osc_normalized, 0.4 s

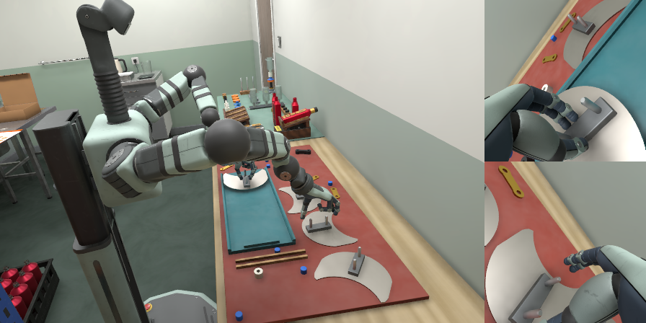R 563 -252 870, -1 0 -100, 99 -12 -1, 81, tips 13 -9 103, 20 89 104, 5 89 105, -8 34 56. L 438 92 858, -1 0 -100, -98 18 1, 20, tips 12 -22 105, 20 -54 106, 5 -54 106, -8 -36 47. Base. Camera 181 -954 1434, 21 88 -43, 96 -28 -10

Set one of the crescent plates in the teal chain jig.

[-0.002, -0.001, 0.001, 0.000, 0.000, 0.000, -1.00, 0.000, 0.000, 0.000, 0.000, 0.000, 0.000, 0.000, 0.000, 0.000, 0.000, 0.000, 0.000, -0.001, 0.000, -0.013, 0.000, 0.000, 0.000, 0.66, -0.004, 0.053, 0.020, -0.001, -0.035, 0.008, 0.000, -0.037, 0.015, 0.000, 0.008, 0.036, 0.000, 0.000, 0.000]
